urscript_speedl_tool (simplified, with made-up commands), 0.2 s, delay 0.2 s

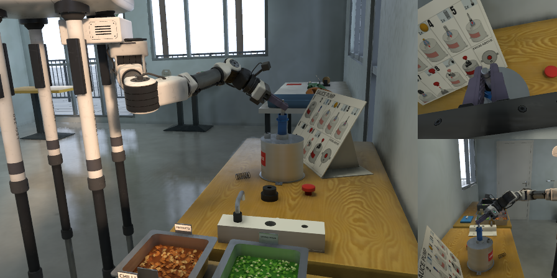R 248 207 1232, 82 57 -1, -10 12 -99, 11. Base. Camera 467, -1 25 97, 100 5 0

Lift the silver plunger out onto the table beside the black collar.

speedl(in_tool([0.024, -0.003, -0.017, -0.01, 0.00, 0.00]), a=5)
rq_move(254)
set_base([0.000, 0.000, 0.00])
